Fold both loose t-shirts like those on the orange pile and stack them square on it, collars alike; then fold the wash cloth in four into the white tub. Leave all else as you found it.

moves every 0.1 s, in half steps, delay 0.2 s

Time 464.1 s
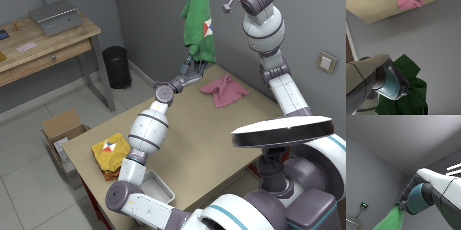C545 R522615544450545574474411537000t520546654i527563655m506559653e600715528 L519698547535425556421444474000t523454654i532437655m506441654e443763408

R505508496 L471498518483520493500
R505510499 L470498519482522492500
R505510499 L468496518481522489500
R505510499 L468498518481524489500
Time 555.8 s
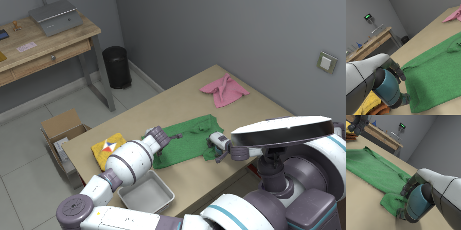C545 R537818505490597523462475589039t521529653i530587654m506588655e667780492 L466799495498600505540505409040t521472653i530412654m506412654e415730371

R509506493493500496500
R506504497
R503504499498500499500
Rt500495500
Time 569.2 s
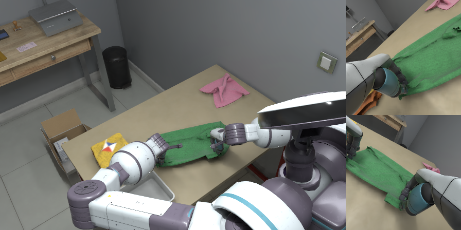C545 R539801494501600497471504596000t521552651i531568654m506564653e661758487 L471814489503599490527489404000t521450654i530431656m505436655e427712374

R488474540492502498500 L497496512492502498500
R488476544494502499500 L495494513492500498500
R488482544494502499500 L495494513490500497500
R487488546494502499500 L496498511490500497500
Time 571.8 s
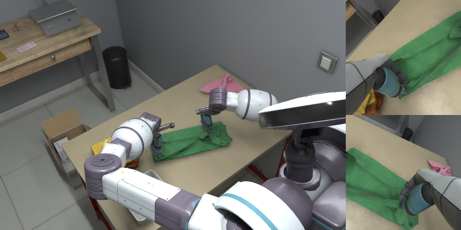C545 R530802527508596473474528592000t521552651i531567654m506564653e646754495 L468813500511592461524460412000t521450654i530431656m505437655e437707396

R495530520494500499500 L498508511492500498500
R495526516496500500500 L498508508494500499500
R497524510 L499506509494500499500
R499514506498500499500 L498506503
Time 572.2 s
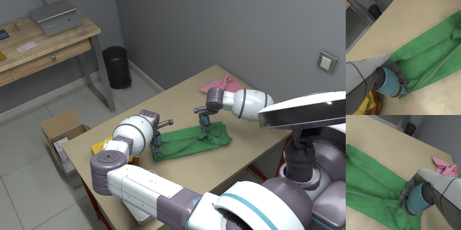C545 R529809531509594468475533591000t521552651i531567654m506564653e643756495 L467815502513589456524454414000t521450654i530431656m505437655e441709401

R501506503
hold
hold
L500500500
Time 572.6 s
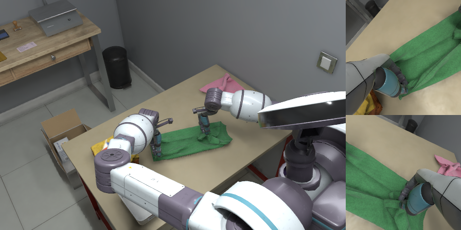C545 R528812532510594467475535590000t521552651i531567654m506564653e642757495 L467816503513588454523452415000t521450654i530431656m505437655e442710402

hold
hold
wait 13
R499500502508500502500t503520492i498485494 L500498496510500503500t503470487m501508495
R499500506516500505500t502509496i498494497m500503500 L502496492522500506500t502483493i500511495m501500498
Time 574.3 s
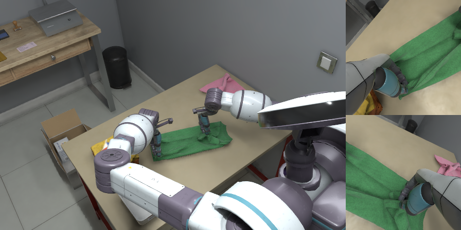C545 R528812532510594467475534590000t521552651i531567654m506564653e642757495 L467816503513588454523452415000t521450654i530431656m505437655e442710402

R499498506519500507500t501490501i499509500m500514501 L501494494527500509500t500505498i500492500m500488500
R499496506518500506500t501478502i499516500m500521502 L500494500527500509500t500516499i500488499m500481501
R498498508518500506500t501475503i500519501m500519502 L499496506526500506500t499522500i499483500m500484500e481494470
R497502512519500504500t500483501 L497500510526500506500m500487500
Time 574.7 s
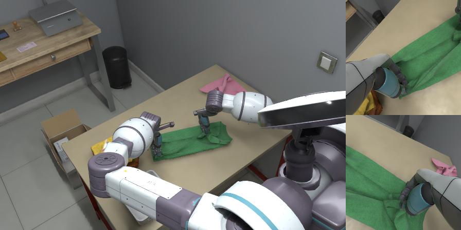C545 R528811534506597477474524594003t521549651i530571654m506572653e645757494 L467815503509594467525466409001t522450653i530429655m506430654e436708394

R494502515518500506500t500494500i500505500 L495502516524500507500t500508500i500494500m500494500
R494502518516500505500 L495502516520500505500m500497500
R494502522512500503500t500501500e502496501 L495502520519500504500t500499500
R494502526511500502500e498496503 L493502524514500504500
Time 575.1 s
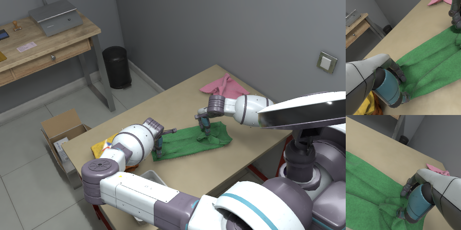C545 R527811537503599489473511596039t522528653i530587654m506587655e647758493 L466815506504599485526484405035t521470653i530414655m506414655e434709390

R492502530508500502500e495498504 L493502528511500504500
R493504528505500503500 L492502530508500502500
R493496528 L493498528
R491488527 L491488527
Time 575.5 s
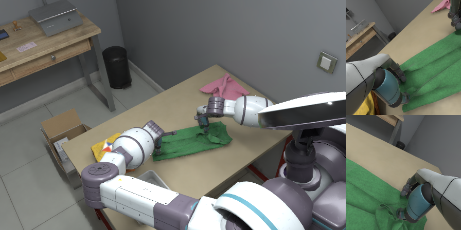C545 R525812543501600496473504596038t522529653i530587654m506588655e646757493 L465815512502600494526494404035t521470653i530414655m506414654e435712390

R493476524 L493478524
R494464518 L493464519e501476510
R496446514 L496446514e497464505
R497440510 L497438510e493462500
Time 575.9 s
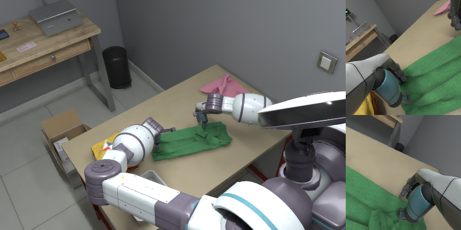C545 R524808548501600496473504596038t522529653i530587654m506588655e644756495 L463811517502600495527495404035t521470653i530414655m506414654e436710393

R499458506 L500458504e494476499
R500486500 L502486501500500500500e497492501
hold
hold
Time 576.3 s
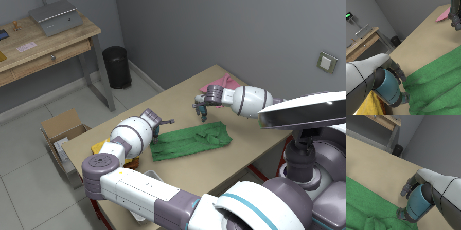C545 R523799549501600496473504596038t522529653i530587654m506588655e643753497 L463803518502600495527495404035t521470653i530414655m506414654e435705393

hold
L500500500
hold
hold
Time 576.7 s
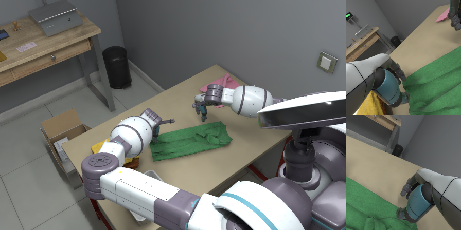C545 R523799550501600496473504596038t522529653i530587654m506588655e643753497 L463803519501600495527495404035t521470653i530414655m506414654e435705393

Re497508494
R499500502e489532480
Re483552467
Re478560459
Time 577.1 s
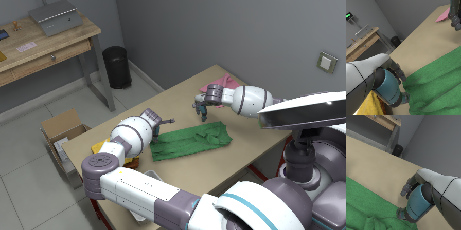C545 R523799550501600496473504596038t522529653i530587654m506588655e642755496 L463802519501600495527495404035t521470653i530414655m506414654e435705393

R500500500e474560457
Re469560454
Re466560452
R500500500e462556450
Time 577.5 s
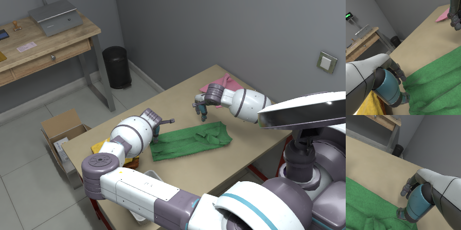C545 R523799550500600496473504596038t522529653i530587654m506588655e637768487 L463803519501600495527495404035t521470653i530414655m506414654e435705393

Re459552448
R502502501e464540458
hold
hold
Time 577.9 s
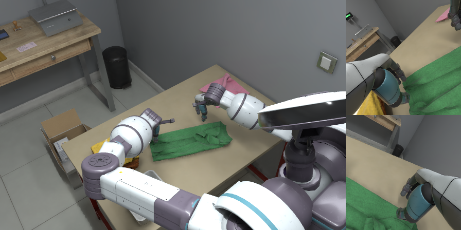C545 R523799550500600496473504596038t522529653i530587654m506588655e629778477 L463802519501600495527495404035t521470653i530414655m506414654e435705393

R500498500503502499500
L500500500
hold
R502498497500496500500t500499500i500501500 L503498502500502500500t500501500
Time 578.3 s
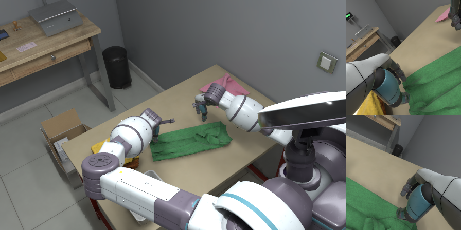C545 R524799550501600497474503596038t522529653i530587654m506588655e629779476 L463803519501600495527495404035t521470653i530414655m506414654e435705393

R511496490500490500500 L511494504502506501500
R520496482500484500500 L521490508503510499500
R527496474502480501500 L529488510503512499500
R529494471502478501500 L534486513502514501500
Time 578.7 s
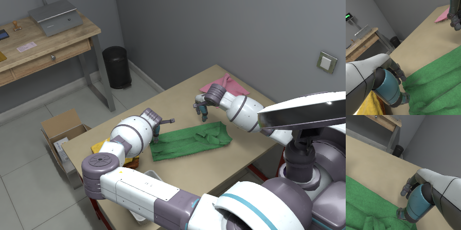C545 R525798548501600497469503595039t521529653i530588654m506588655e633779476 L464802519501600496524496403035t521470653i530414655m506414654e435704393

R530494469502476501500 L539486516502518501500
R534494466499472502500 L541486517503520499500e509490519
R534496466499470502500 L544488519503520499500e509490519
R535496467501468503500 L546490520503520499500e513494521
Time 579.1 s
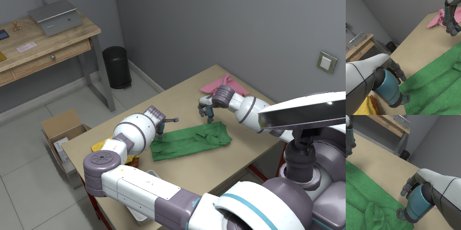C545 R532797541501600499452501587039t521528653i530588654m506588655e645777474 L473799523501600497511497401035t521470653i530414655m506414654e437703396

R534498466501468503500 L551492520503520499500e515498523
R532496470499470502500 L549492519503520499500e515498523
R528498472499470502500 L551494520503520499500e516498524
R527498474500468500500 L551498520503520499500e518502525
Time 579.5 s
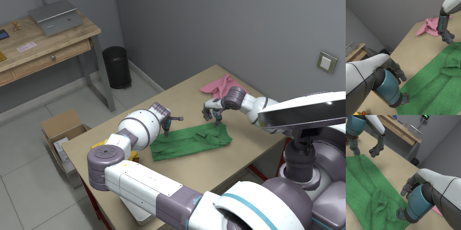C545 R538796535500600500435500576039t521528653i530588654m506588655e659773473 L481797526500600499498499400035t521470653i530414655m506414654e440702401

R526498476502468501500 L551498523503520499500e520502526
R524498479501470503500 L554500523503522499500e522504527
R523502481499470502500 L554500523503520499500e522504527
R519498483499468502500 L556498524503520499500e523504528
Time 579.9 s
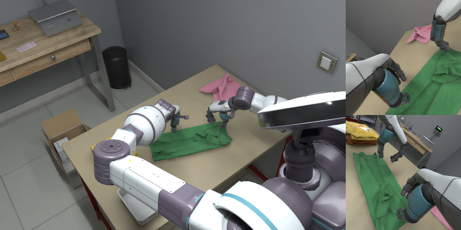C545 R543796530499600501420498560039t521528653i530588654m506588655e670767473 L492796531501600500483501401035t521470653i530414655m506414654e444702407

R515500486499468502500 L554498523503520499500e525508529
R514502488499470502500 L556500524503522499500e528512528
R511502490499472502500 L555502525503526499500e529516529
R510506492502472501500 L559506526503530499500e535524532
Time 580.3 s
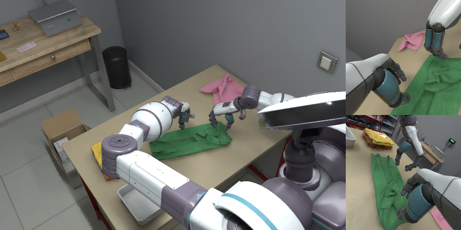C545 R547796526498600502408497538039t521528653i530588654m506588655e677761474 L505796536501600502467503406035t521470653i530414655m506414654e449704413

R510508492502472501500 L559510526502530501500
R510510492500472500500 L559512526500530500500
R510514492500472500500 L561516527500530500500
R509518493500474500500 L563522528500530500500
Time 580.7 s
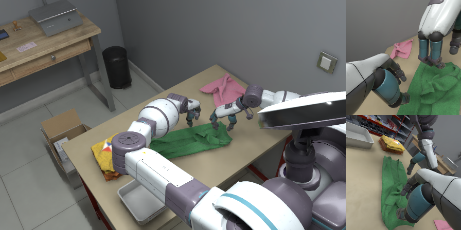C545 R549797524497600503402497521039t521528653i530588654m506588655e680757476 L516798540501600503449503414035t521470653i530414655m506414654e457710419

R508518495500474500500 L564524529500530500500
R506520494500474500500 L564528529500530500500e570542539
R505522496503474499500 L563530528502530501500e576548536
R505522496503474499500 L559528526502528501500e581552532
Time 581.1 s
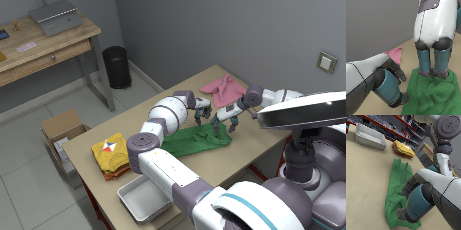C545 R550801523497600502400497502039t521528653i530588654m506588655e680755477 L529802546502600502432503427035t521470653i530414655m506414654e471720427

R504520498500478500500 L554526523500524500500
R501516498500482500500 L546524520500520500500
R500514500500484500500 L541522517502518501500
R500510500500488500500 L531516511502514501500
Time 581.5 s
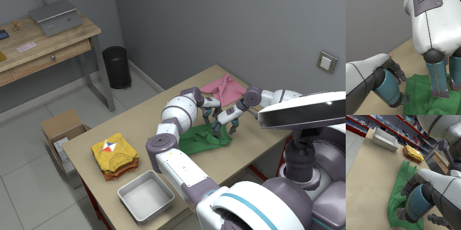C545 R551805522496600503402497483039t521528653i530588654m506588655e679755478 L542808552503600501418504443035t521470653i530414655m506414654e488729434

L517506507
L503500502
hold
hold
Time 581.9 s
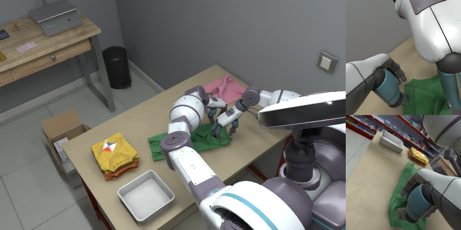C545 R551807522496600503403497478039t521528653i530588654m506588655e678755479 L547810553503600502414504449035t521470653i530414655m506414654e495730436

hold
hold
R502502501 L499502502
hold
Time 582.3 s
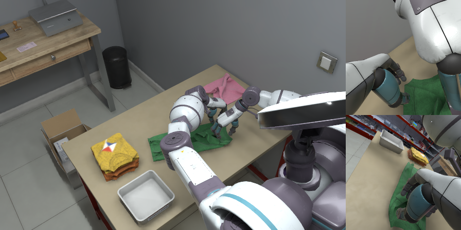C545 R551807522496600503403497478039t521528653i530588654m506588655e678755479 L546810553503600502414504448035t521470653i530414655m506414654e494730436

hold
hold
R500508500 L500506500
R502518501 L502512501
R504526500 L503518499
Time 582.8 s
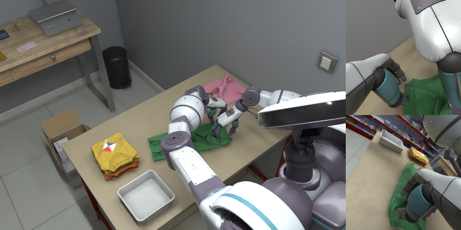C545 R551807522496600503403497478039t521528653i530588654m506588655e678756478 L546810553503600502414504448035t521470653i530414655m506414654e495730436

R504526500 L503520499
R504528500 L501520498
R503528502 L503520499
R503528502 L501520498
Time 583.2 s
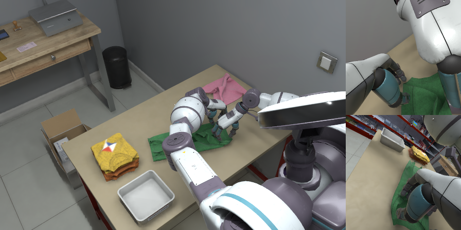C545 R552812522496600503403497478039t521528653i530588654m506588655e678757477 L547814553503600502414504448035t521470653i530414655m506414654e497733436

R504528500 L501522498499500502500
R504526500 L501520498
R504522500 L503516499
hold
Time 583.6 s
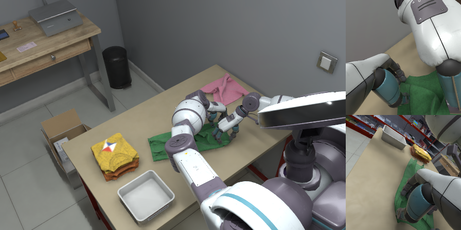C545 R553818522496600503403497478039t521528653i530588654m506588655e678759476 L547818553503600502414503448035t521470653i530414655m506414654e500734436

R500506500
Rm500501499 Lt501500500
hold
Rt500502500m500498500 Lt501499500i500502500m500501500
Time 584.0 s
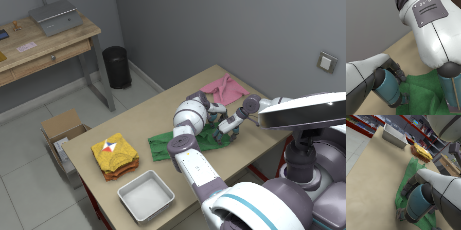C545 R553820522495600503403496478039t521528653i529588654m506588654e678759475 L547819553502600501414503448035t520470653i530414655m506414654e500734436

R497504501t500505500i500497500m500496500 L497506498t501496500i500506500m500505500
R493504500 L495506497
R491504499t500504500m500495500 L492506498t501496500i500506500m500505500
R491504499t500504500i500497501m500496500 L492506498t501497501i500506500m500505500
R491504499m500496500 Lt501497501i500506500m500505500
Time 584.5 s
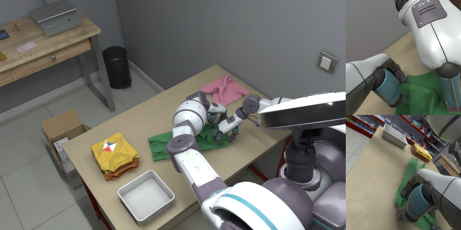C545 R552820522495600503403496478032t522533653i529585654m506584654e677760475 L547819552502600501414502449028t520467653i530420655m506419654e499735436

R491506499t500504500i500498501m500495500 L495506497t501497501i500506500m500505500
R492506498t500504500i500496500 L493508496t501496500i500506500m500505500e490500497
R492506498t500504500i500497500m500496500 L492508498t501495500i500506500m500505500e490500497
R494506499t500504500i501497500m500495500 L494508499t501495500i500507500m500505500e493502496
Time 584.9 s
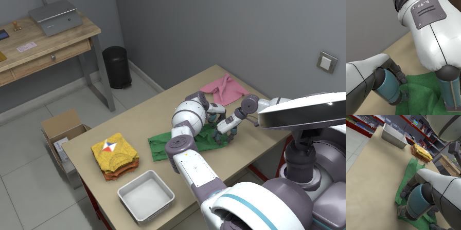C545 R551820522496600503403496478023t522536653i529579654m506579654e676761476 L546819552502600502414503449017t520463653i530426655m506424654e497734435

R494506499t500504500i501497501 L497506498t501496500i500507499m500505500e493504496
Rt500505500m500496500 Lt501496500i500507499m500505500
R496506500t500505500i500498501m500495500 L497508501t501495500i500507499m500506500
Rt500506499i500496500 Lm500506499
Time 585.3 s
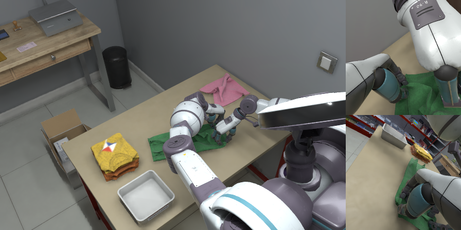C545 R549820521496600503403496478012t521541654i530573654m506573654e675761476 L544819551502600502414503449004t521457653i530435655m506430655e496734435

Rt500506499i500496500m500495500 Lt501500500m500506499
Rt500506500i500496500m500495500 Lt500498499m500504499
Ri500501500m500495500 Lt501493498i499506498m500502499
Rt500506500i500501500m500495500 Lt501489497i499507497m500503498
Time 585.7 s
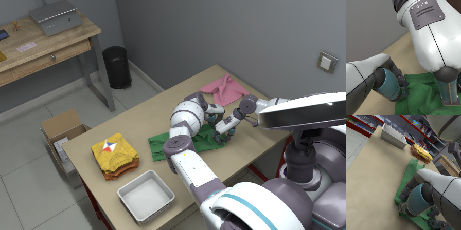C545 R549820521495600503403496478005t521544653i530571655m506568655e675761476 L544819551502600502414503449001t521457654i530437655m506435655e496734435

Rt500502499m500494500 Lt501488497i499508497
Rt500506498i500497499m500499499
Rt501510497i500493499m500498498
Rt501513496i500492498
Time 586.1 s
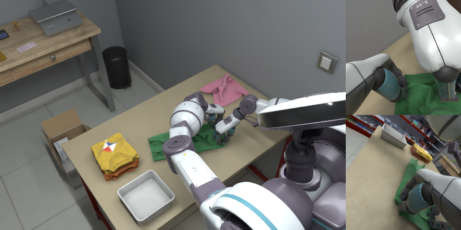C545 R549820521496600503403496478001t521545654i530571654m506563655e675761476 L544819551502600502414503449000t520456653i530437655m505435654e496734435

hold
Rt501511497m500498499
hold
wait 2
R502504501t502516495i499490497m501496498 L499504502t502483495i500513495m501505498
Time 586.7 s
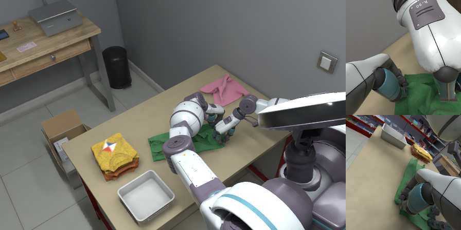C545 R549819521496600503403496478000t521549653i530569655m506563654e674761476 L544819551502600502414503449000t520456653i530437655m505435654e496734435

R500494500501498498500t503525490i499484494m501493496 L497492501501500498500t504474491i499518492m501508496
R497480501502498497500t503528489i499482493m501492496 L496478500502500497500t504472489i498520491m501508496
R494464499500500496500 L494464499503500495500t504472489
R490456497500500496500 L490456497503500495500
R485454494500500496500t503527488m501491495 L485454494503500495500i495518492
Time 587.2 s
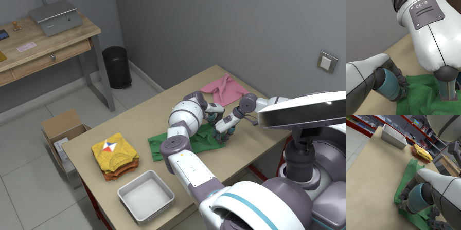C545 R549816521497600504403498477000t521550653i529569655m506564654e674760478 L544815551504600503414505449000t520453653i533439654m506436654e492733434

R481454493503500495500i500482492 L481452493503500495500m501508496e459480487
R476452493501500494500 L475450492503500495500
R470450492500500496500 L468450491501500494500
R463452488500500496500m500491496 L460452488501500494500
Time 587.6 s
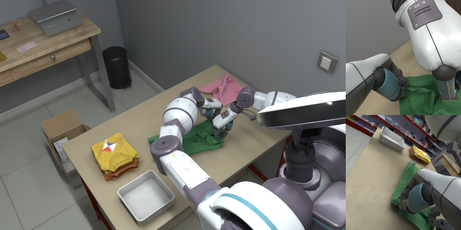C545 R545805520501600505403502477000t522550653i531568655m507564654e671757481 L540804550507600505415509449000t519453653i532440654m506436654e483729431

R457452486501500494500i498483493 L456450488501500494500
R448450486501500494500 L448450486503500495500
R443454483501500494500 L441454482504500493500e448484470
R437460481501500494500 L435460480504500493500e448486467
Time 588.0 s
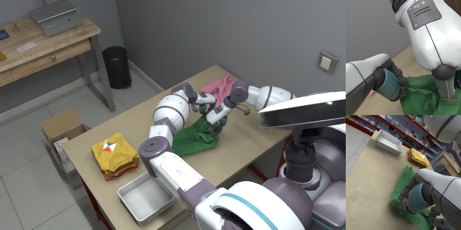C545 R535794517505600506403506477000t521550653i530568655m506563654e663757486 L530792547511599507415513449000t519453653i532440654m506436654e473726426

R432464481501500494500 L429462479504498493500
R429470479501500494500 L427472478501500494500
R431474480 L429476479501500494500
R454484487501500498500 L453486486
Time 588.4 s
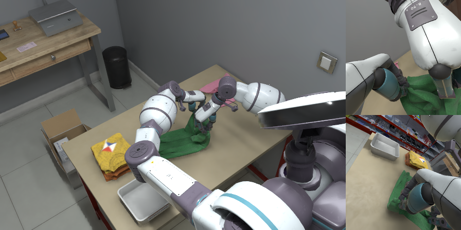C545 R521786513509599507403511477000t521550653i530568655m506563654e647759492 L515785543515598510416518449000t519453653i532440654m506436654e462725419

hold
hold
hold
hold
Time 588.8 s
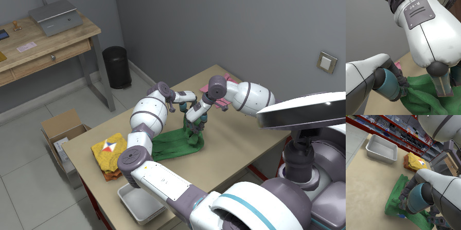C545 R517785512510599507403511477000t521550653i530568655m506563654e641759493 L511784542516598510416519449000t519453653i532440654m506436654e460725416

L497502501
R497502498
R497502498
hold
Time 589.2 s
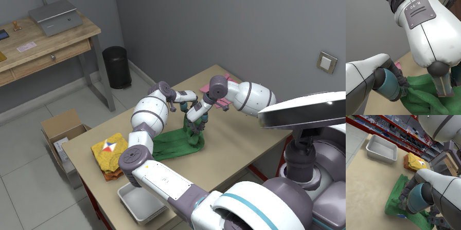C545 R517785512510599507403511477000t521550653i530568655m506563654e641760493 L511784542516598510416519449000t519453653i532440654m506436654e460725416

hold
hold
hold
hold
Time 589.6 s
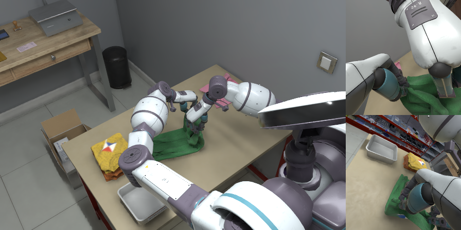C545 R517785512510599507403511477000t521550653i530568655m506563654e641760493 L511784542516598510416519449000t519453653i532440654m506436654e460725416

R468498491501500498500 L467496490502500497500e483498485
R437494481501500494500 L435494480503500495500
R416496476502500492500 L413496474504498493500
R416504476502500492500 L415506475504500493500
R424512479503500495500 L421514477504500493500
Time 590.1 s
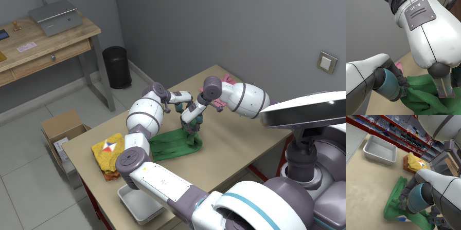C545 R505785509514599508404515478000t521550653i530568655m506563654e629760494 L498783538520597512417523449000t519453653i532440654m506436654e455725412

R432516481502500497500 L431520480503500495500e484512476
R438524482502500497500 L437528481503498495500e489512480
R441530482503500495500 L440530483503500495500e495516485
R446532485503500495500 L445536484503500495500e502520489
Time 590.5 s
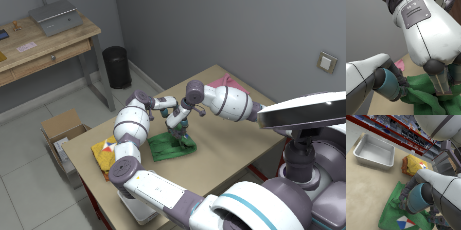C545 R492788505517598509404519478000t521550653i530568655m506563654e613762494 L486787535523596515418528449000t519453653i532440654m506436654e452729406

R453542486 L449544484502500497500
R459542490502500497500 L459544487502500497500
R467542490502500497500 L467544490502500497500
R475544492502500497500 L476548490502498497500
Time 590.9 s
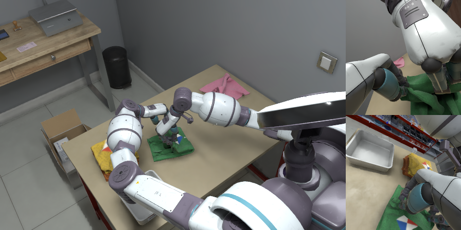C545 R482796503521597510405523478000t521550653i530568655m506563654e603763491 L475794532527595517419532450000t519453653i532440654m506436654e453733405

R481544493502500497500 L479546492502498497500
R486542496502500497500 L484544495504500498500
R488542497502500497500 L488542497504500498500
R492540498 L492540498
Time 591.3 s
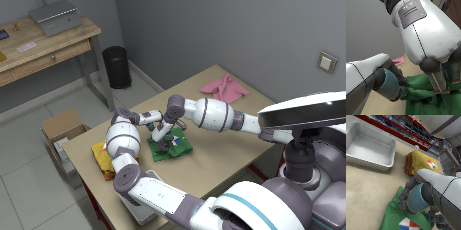C545 R478805502524596511406526478000t521550653i530568655m506563654e598765489 L471804531530594519421535450000t519453653i532440654m506436654e457738406

R497534498501500498500 L497534498501500498500
R500520500 L500522500
L500510500
hold
